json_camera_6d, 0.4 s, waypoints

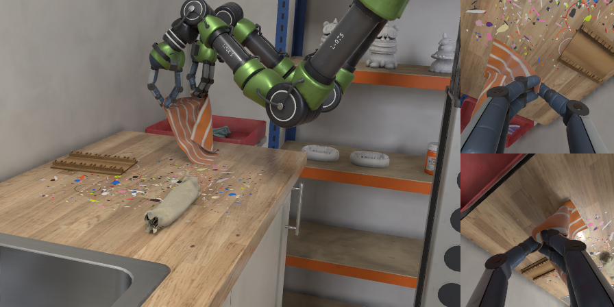R -99 -184 1580, -19 97 12, 70 22 -68, 0, tips 0 -6 147, 12 5 148, -12 6 147. L -172 -139 1397, -11 91 39, -97 -2 -24, 0, tips 0 5 146, 12 -5 147, -12 -4 147. Base. Camera 1330, 5 -96 -27
{"right": {"position": [-0.099, -0.184, 1.580], "rotation": [0.688, 0.047, 0.725, 0.700, 0.224, -0.678], "gripper": 0.000, "thumb": [0.000, -0.006, 0.147], "index": [0.012, 0.005, 0.148], "middle": [-0.012, 0.006, 0.147]}, "left": {"position": [-0.172, -0.139, 1.397], "rotation": [0.211, 0.406, -0.889, -0.971, -0.017, -0.238], "gripper": 0.000, "thumb": [0.000, 0.005, 0.146], "index": [0.012, -0.005, 0.147], "middle": [-0.012, -0.004, 0.147]}, "base": [0.000, 0.000, 0.000]}

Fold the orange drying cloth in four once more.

{"right": {"position": [-0.107, -0.222, 1.549], "rotation": [0.668, 0.027, 0.743, 0.712, 0.268, -0.649], "gripper": 0.000, "thumb": [0.000, 0.005, 0.142], "index": [0.012, -0.005, 0.144], "middle": [-0.012, -0.001, 0.144]}, "left": {"position": [-0.174, -0.177, 1.359], "rotation": [0.168, 0.420, -0.892, -0.976, -0.056, -0.211], "gripper": 0.000, "thumb": [0.000, -0.004, 0.142], "index": [0.012, 0.002, 0.144], "middle": [-0.012, 0.002, 0.144]}, "base": [0.000, 0.000, 0.000]}
